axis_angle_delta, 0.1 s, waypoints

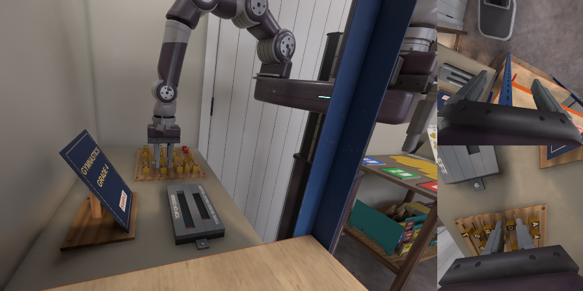R 437 -254 901, -1 0 -100, 95 -31 -1, 28. L 269 208 1111, 0 0 -100, 0 100 0, 94. Base. Camera 672 307 1166, -60 -74 -30, -79 60 11

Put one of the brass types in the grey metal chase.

right position: -0.1 0.0 -1.4; rotation: -0.04 -0.49 0.87 0.7
left position: 0.0 0.0 0.0; rotation: -0.43 0.90 -0.01 0.3
base: 0.0 0.0 0.1
